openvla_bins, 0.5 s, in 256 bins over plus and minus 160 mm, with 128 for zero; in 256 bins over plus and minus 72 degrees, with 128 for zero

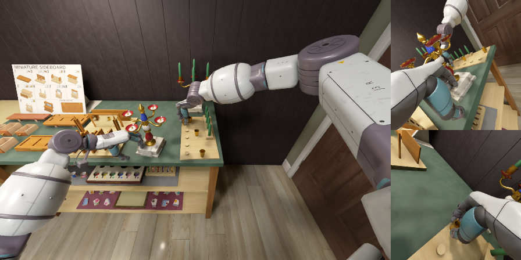R -68 -56 886, 0 77 64, -48 -56 67, 15, tips 21 39 153, 34 73 154, 9 75 154. L -294 100 693, 26 56 79, -69 68 -26, 61, tips 22 -17 153, 30 -99 155, 6 -99 154. Base. Head -24 40. Camera 559, 0 -77 -64

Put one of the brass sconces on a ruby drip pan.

122 96 93 127 128 128 0 129 129 128 128 128 128 128 128 128 128 128 128 128 128 128 99 128 128 128 128 128 128 128 128 128 128 128 128 128 128
